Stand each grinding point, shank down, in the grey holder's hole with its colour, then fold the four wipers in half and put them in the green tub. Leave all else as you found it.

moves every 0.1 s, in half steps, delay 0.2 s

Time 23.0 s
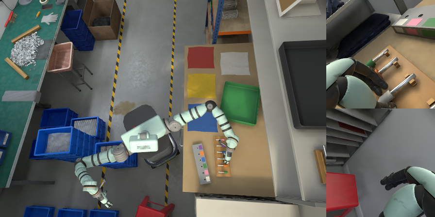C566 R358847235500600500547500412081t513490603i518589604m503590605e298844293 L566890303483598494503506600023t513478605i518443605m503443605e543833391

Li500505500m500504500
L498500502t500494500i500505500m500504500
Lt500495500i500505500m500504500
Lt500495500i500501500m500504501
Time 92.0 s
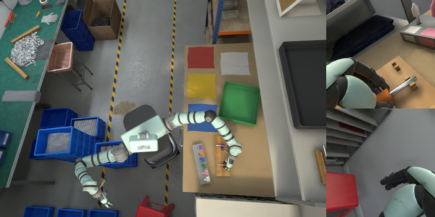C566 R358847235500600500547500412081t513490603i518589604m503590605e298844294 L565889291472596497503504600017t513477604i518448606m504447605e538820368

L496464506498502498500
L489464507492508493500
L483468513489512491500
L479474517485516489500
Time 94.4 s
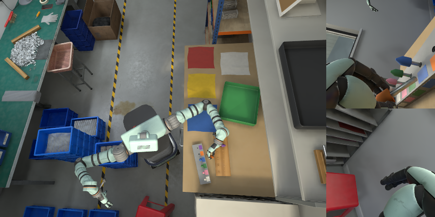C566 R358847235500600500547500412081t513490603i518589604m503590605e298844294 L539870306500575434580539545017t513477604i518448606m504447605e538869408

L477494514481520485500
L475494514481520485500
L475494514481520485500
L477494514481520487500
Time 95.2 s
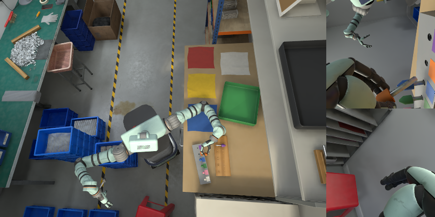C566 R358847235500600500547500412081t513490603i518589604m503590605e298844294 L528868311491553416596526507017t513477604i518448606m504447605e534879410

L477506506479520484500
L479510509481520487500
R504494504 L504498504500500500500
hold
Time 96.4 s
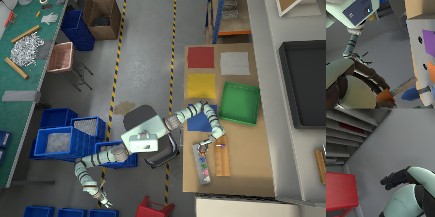C566 R358846235500600500547500412081t513490603i518589604m503590605e298843294 L525869312486545412598517493017t513477604i518448606m504447605e534872413

Re500498498 Le501420512
L500498502e500426504
Le498430504
Le498434496
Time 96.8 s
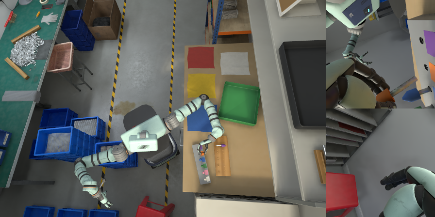C566 R358846235500600500547500412081t513490603i518589604m503590605e298843293 L525869312486545412598517493017t513477604i518448606m504447605e534854417

R498498502 Le498444494
hold
hold
hold
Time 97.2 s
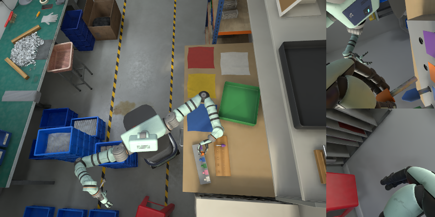C566 R358846235500600500547500412081t513490603i518589604m503590605e298843294 L525869312486545412598517493017t513477604i518448606m504447605e533844417

hold
L498498502498502500500
L496498502496504498500
L492500503494506496500
L490504505492508493500
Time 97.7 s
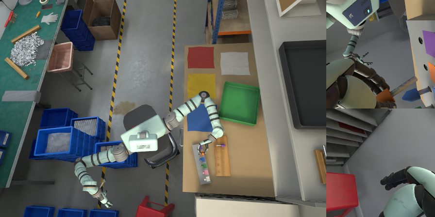C566 R358846235500600500547500412081t513490603i518589604m503590605e298843294 L524869312485544411598516492017t513477604i518448606m504447605e533844416

L490506505491510491500t503485496i499510497
L488506505489512491500
L486504505487512491500
L486504505487512491500
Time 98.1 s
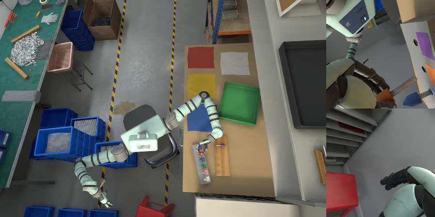C566 R358846235500600500547500412081t513490603i518589604m503590605e298843294 L522870313481538410598509483017t514477605i518448606m504448605e534845416

L488506505488512493500
L490504505490510493500
L494502504494506496500
L496500502496504498500t500485495
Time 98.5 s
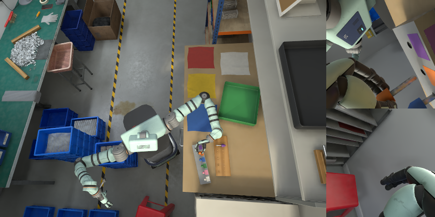C566 R358846235500600500547500412081t513490603i518589604m503590605e298843294 L519872313475531408597502474017t514477605i518447606m504448605e534846416

L496498502498502498500
hold
hold
hold
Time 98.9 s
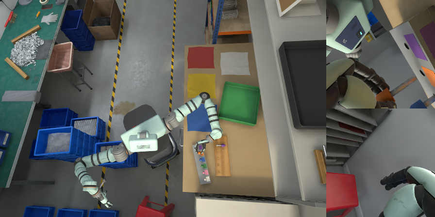C566 R358846235500600500547500412081t513490603i518589604m503590605e298843294 L519872313474530408596500473017t513477604i518447606m504448605e534847416

L500498502
L500502502502500498500
L498504502502502496500
L498504502502502496500
L498504502502500496500
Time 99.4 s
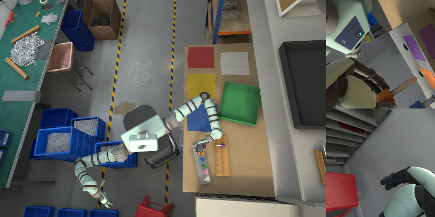C566 R358846235500600500547500412081t513490603i518589604m503590605e298843294 L519873313474531409596499472017t513477604i518447606m504448605e534846415

L498504502
L500504502
L500504502
L498504502
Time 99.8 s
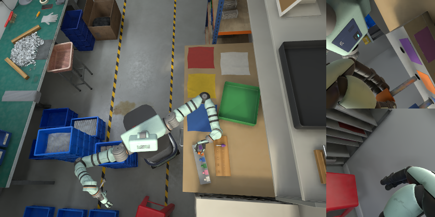C566 R358846235500600500547500412081t513490603i518589604m503590605e298843294 L519875313474532409596498472017t513477604i518447606m504448605e535846415

L498502502
L500502502
L500502502
L498502502
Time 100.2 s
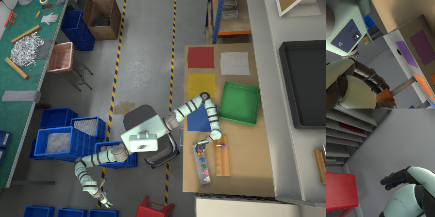C566 R358846235500600500547500412081t513490603i518589604m503590605e298843294 L519876313474533409596498472017t513477604i518447606m504448605e535846415

L498504500e502488494
L500506500e502488494
L500504502e502498496
L498504502
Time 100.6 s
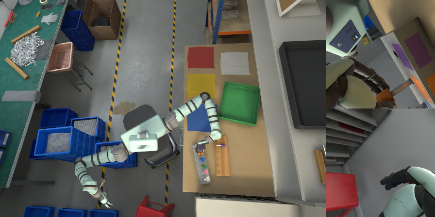C566 R358846235500600500547500412081t513490603i518589604m503590605e298844293 L519878313474533409596498472017t513477604i518447606m504448605e535845414

L498504504
L500506504t500486496
L500506502
L498504500
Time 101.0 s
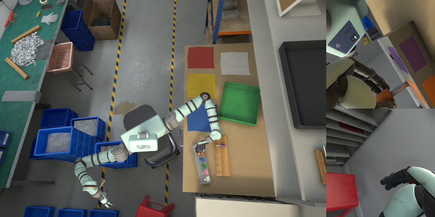C566 R358846235500600500547500412081t513490603i518589604m503590605e298843294 L519879314474533409596498472017t513477604i518448606m504447605e535845414

L498504502
L500502502
L500500502
hold
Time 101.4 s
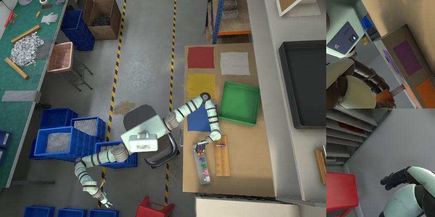C566 R358846235500600500547500412081t513490603i518589604m503590605e298843294 L518881313474532409596498472017t512477604i518448606m504447605e535845414

hold
Lt502489498i499508498m500503499
Lt501496499i500503499m500501499
Lt500501500i500499500m500499500
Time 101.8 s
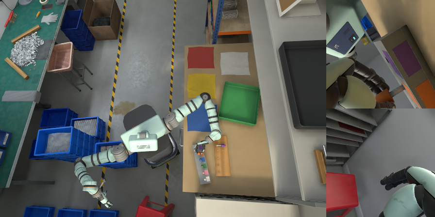C566 R358846235500600500547500412081t513490603i518589604m503590605e298843294 L518881313474532409596498472017t512477604i518448606m503447606e535845414

Li500499500m500499500
Lt500501500i500498500m500498500
Lt500502500i500498500m500497500
Lt501505500i500493500m500493500
Lt501507500i500491500m500492500
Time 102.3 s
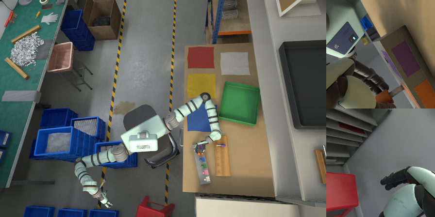C566 R358846235500600500547500412081t513490603i518589604m503590605e298843294 L519881313474533409596498472022t511479604i517445606m503445606e535845414

Lt501504500i500494500
Li500497499
hold
hold
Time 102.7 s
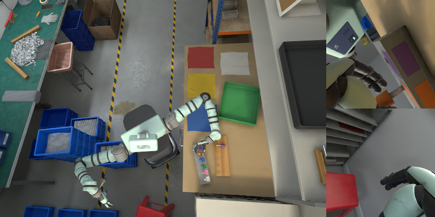C566 R358846235500600500547500412081t513490603i518589604m503590605e298843294 L519881313474533409596498472035t512484604i518437606m503437606e535845414

hold
hold
hold
hold
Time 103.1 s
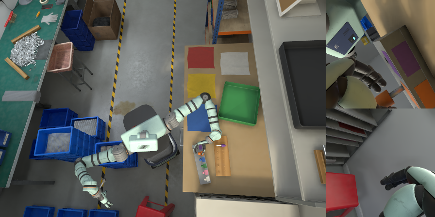C566 R358846235500600500547500412081t513490603i518589604m503590605e298843294 L519881313474533409596498472035t512485604i518437605m503437606e535845414

L500492506
L503488514
L504478522
L506468528502500500500
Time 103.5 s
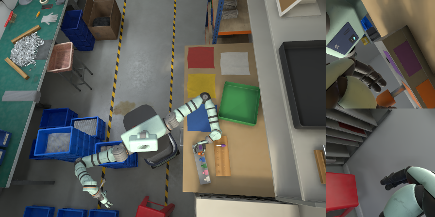C566 R358846235500600500547500412081t513490603i518589604m503590605e298843294 L519880315474533409596498472035t512485604i518437605m503437606e534846415

L510464527504496502500
L513464521508492507500
L515472513513488511500
L518482507515484513500
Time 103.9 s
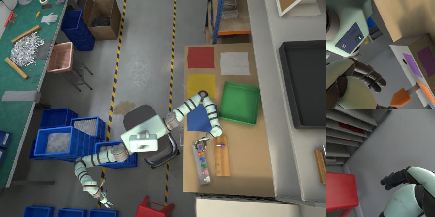C566 R358846235500600500547500412081t513490603i518589604m503590605e298843294 L521873320477535409597501475035t512485604i518437605m503437606e531847421

L520488505517480515500
L522488506519480515500
L522486506519480515500
L520488503519480515500
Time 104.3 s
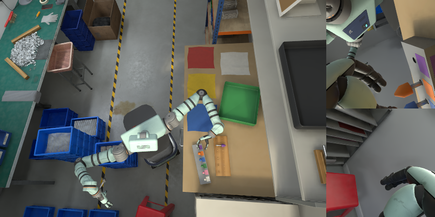C566 R358846235500600500547500412081t513490603i518589604m503590605e298843294 L526870321485546412599514490035t512485604i518437605m503437606e529846422

L520490503519480515500e498500504
L522490504519480515500e498502504
L522490506519480515500
L520492503519480515500e498496502
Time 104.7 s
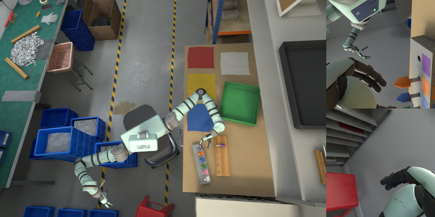C566 R358846235500600500547500412081t513490603i518589604m503590605e298843294 L532869322492557418596526508035t512485604i518437605m503437606e528845424

L520494503519480513500e500502500
L522498504519480513500
L522500504519480515500e502500498
L520502505519480515500e502504498
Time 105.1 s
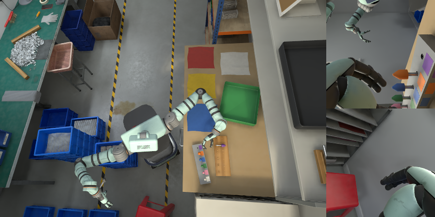C566 R358846235500600500547500412081t513490603i518589604m503590605e298844293 L537869323497568427590534528035t512485604i518437605m503437606e528845424

L522504506519480515500e502498498
L522504504519480515500e504496494
L522502504519480513500e504502496
L522504504519480513500
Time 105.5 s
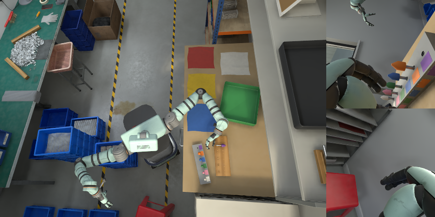C566 R358846235500600500547500412081t513490603i518589604m503590605e298843294 L542870324498578438580539546035t512485604i518437605m503437606e528845423

L522504504519478515500
L522502504519478515500e505490492
L522502504519480513500e509498489
L522504502519480513500e509494487
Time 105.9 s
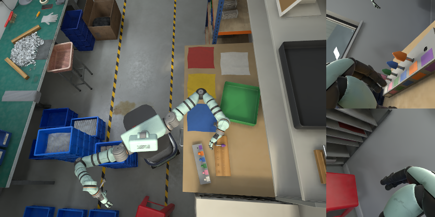C566 R358846235500600500547500412081t513490603i518589604m503590605e298843294 L547872325498587450566539564035t512485604i518437605m503437606e529843422

L522504502519480515500e509494487
L522504504519480515500e509500489
L522502504519480515500
L522502504519480515500
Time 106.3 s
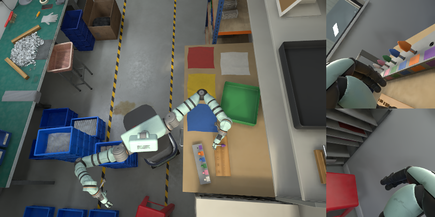C566 R358846235500600500547500412081t513490603i518589604m503590605e298844293 L552874325494593463551535579035t512485604i518437605m503437606e531843420

L524504504519480513500e509490485
L524504504519480513500e511498483
L524506504519480513500
L522508504519480515500
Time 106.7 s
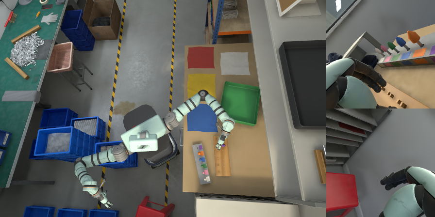C566 R358846235500600500547500412081t513490603i518589604m503590605e298844294 L557875326487596476534527590035t512485604i518437605m503437606e533841417

L522510504521480516500
L524514504521480514500e514496477
L522516504519480513500
L522518504517482513500
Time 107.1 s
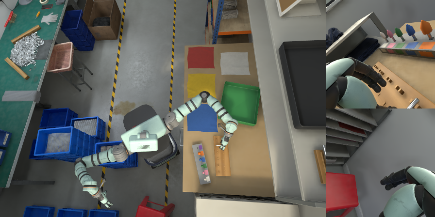C566 R358846235500600500547500412081t513490603i518589604m503590605e298844294 L563878327478597489517515597035t512485604i518437605m503437606e535839412

L518522503513486511500
L510524503510490507500
L504518502506494502500
L502510502502496500500
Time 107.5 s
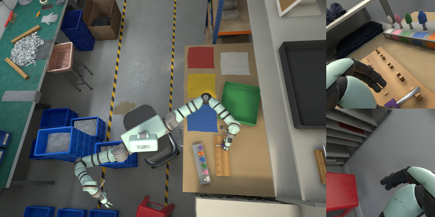C566 R358846235500600500547500412081t513490603i518589604m503590605e298844294 L566884328471596496505505600035t512485604i518437605m503437606e537838408

L500504502
hold
hold
L498500502500502500500t500499500m500501500
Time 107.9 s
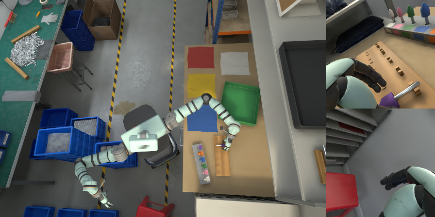C566 R358846235500600500547500412081t513490603i518589604m503590605e298844294 L567886328471596497503504600035t512485604i518437605m503437606e537838408

L498502504i500501500
L498502504
L498504504
L498504504
L498502502
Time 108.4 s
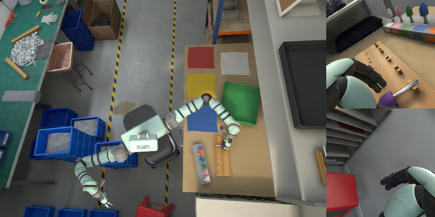C566 R358846235500600500547500412081t513490603i518589604m503590605e298844294 L567887328471596497504504600034t512484604i518438605m503438606e537838408

L498502500
L498502500
L500502502
L500502502
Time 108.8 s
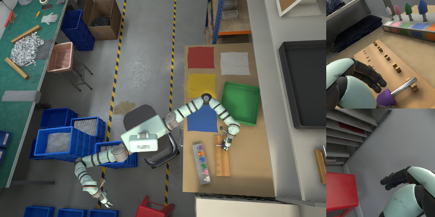C566 R358846235500600500547500412081t513490603i518589604m503590605e298844294 L566888328470595497504504600034t512484604i518438605m503438606e537838408

L498500502
hold
hold
Lt500497500i500502500m500503500
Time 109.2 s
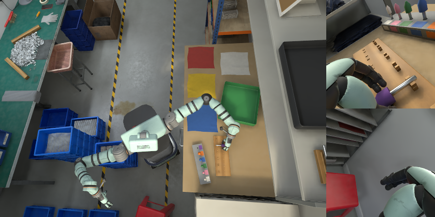C566 R358846235500600500547500412081t513490603i518589604m503590605e298844294 L567889328470595497504504600034t512484604i518438605m503438606e537838408

Lt500495500i500504500m500506500
Li500504500
Lt500496500i500504500m500506500
Lt500496500i500504500m500506500
Lt500496500i500504500m500506500
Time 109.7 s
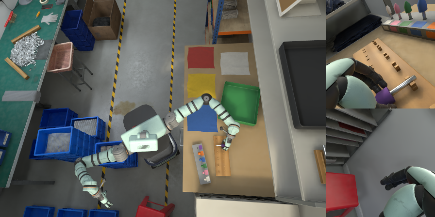C566 R358846235500600500547500412081t513490603i518589604m503590605e298844294 L567889328470596497504504600025t513480604i517442605m503443606e537838408

Lt500501500i500504500m500500499
Lt500499500i501500500m500502499
Lt501493498i500502499m500504498
Lt501487497i500505499m500506499
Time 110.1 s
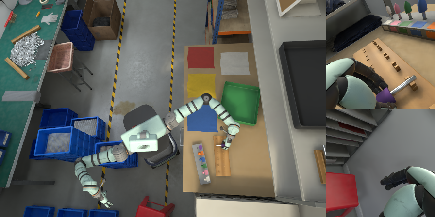C566 R358846235500600500547500412081t513490603i518589604m503590605e298844294 L567889328471596497504504600022t513480605i518445605m503446606e537838408

Lt501484496i499507498m500506498
hold
Li500508498m501507498
hold
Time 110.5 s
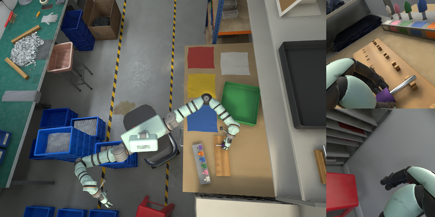C566 R358846235500600500547500412081t513490603i518589604m503590605e298844294 L567889328470595497504504600019t513477604i517446605m503447606e537838408

Li500507498
hold
L498492502
L498486502
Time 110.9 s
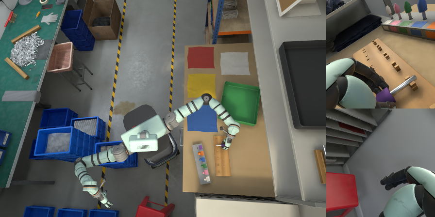C566 R358846235500600500547500412081t513490603i518589604m503590605e298844294 L567889328470596497504504600019t513478605i518446605m504447606e537838408

L500476502
L500468502
L498462502
L498456500
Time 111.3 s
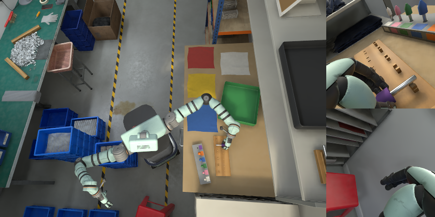C566 R358846235500600500547500412081t513490603i518589604m503590605e298844294 L567886328471596497504504600019t513478605i518446605m504447606e537838409

L498454500
L498454500
L498454502
L498454502
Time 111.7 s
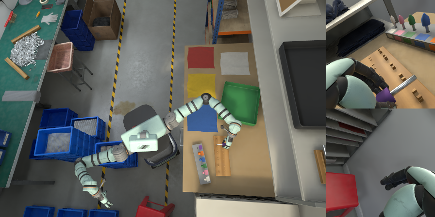C566 R358846235500600500547500412081t513490603i518589604m503590605e298844294 L567877328471596497504504600019t513478605i518446605m504447606e536837409

L498458502
L498464502
L498474502
L498484500
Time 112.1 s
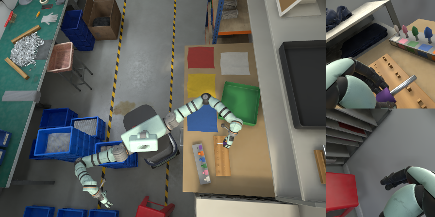C566 R358846235500600500547500412081t513490603i518589604m503590605e298844294 L567868328471596497504504600019t513478605i518446605m504447606e537837408

hold
hold
hold
L498496502500502498500
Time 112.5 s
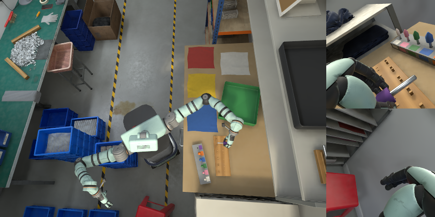C566 R358846235500600500547500412081t513490603i518589604m503590605e298844294 L567866328471596497504504600019t513478605i518446605m504447606e537837408

L492498503500510496500
L480502503499524488500
L468504504496540478500
L456506505490556467500
L446510504483572457500e493500514
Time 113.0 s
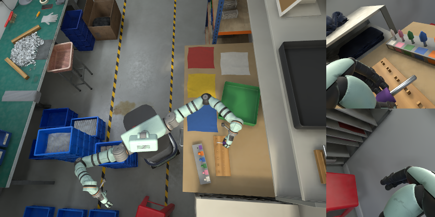C566 R358846235500600500547500412081t513490603i518589604m503590605e298844294 L564867328477597500518504598019t513478605i518446605m504447606e537837408

L438510502469584450500e488506523
L434506499456588447500e483520535
L436502499445586452500e481530539
L438500498439582462500e481534537
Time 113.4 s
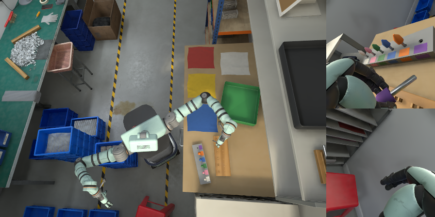C566 R358846235500600500547500412081t513490603i518589604m503590605e298844293 L553869328509598485570504572019t513478605i518446605m504447606e534840415

L440496498436574473500t502485496m500507497e484538531
L442492498437568484500e488534521
L442490498440562492500e495528510
L442488498446556500500e500524504
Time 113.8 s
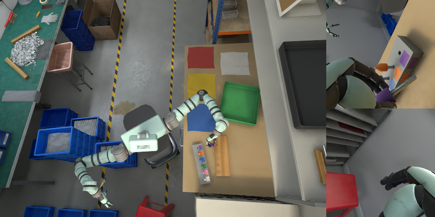C566 R358846235500600500547500412081t513490603i518589604m503590605e298844294 L539869326510576436598502518019t513478605i518446605m504447606e530848422

L442484500452550505500e504514496
L444482502457544507500e507506492
L448480504465536510500e507498490
L458482505473528508500e507494490
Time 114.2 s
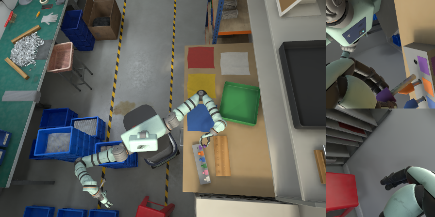C566 R358846235500600500547500412081t513490603i518589604m503590605e298843294 L525865325478544413597501476019t514478605i518446605m503447606e530851422

L472486504484518505500
L486490503
hold
hold
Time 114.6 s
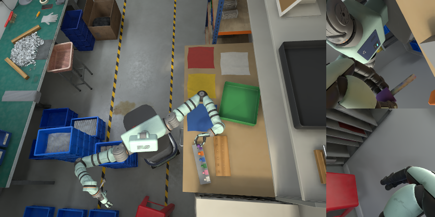C566 R358846235500600500547500412081t513490603i518589604m503590605e298844293 L517862325461528412591500459019t514478605i518446605m503447606e531851421

hold
L500502502
L500506502
L500512502t500485496
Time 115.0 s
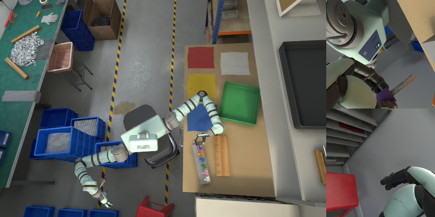C566 R358846235500600500547500412081t513490603i518589604m503590605e298844293 L517862325461528412591500459019t514478605i518446605m503447606e531851421

L500520502
L500524500
L500524500
L498522502
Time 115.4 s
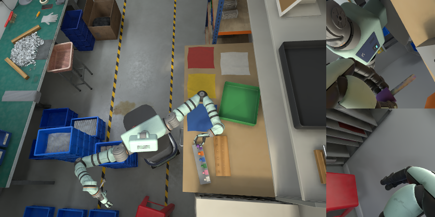C566 R358846235500600500547500412081t513490603i518589604m503590605e298844293 L517867325461528412591500459019t514478605i518446605m503447606e531851421

L498520502
L500514502
L500508502
hold
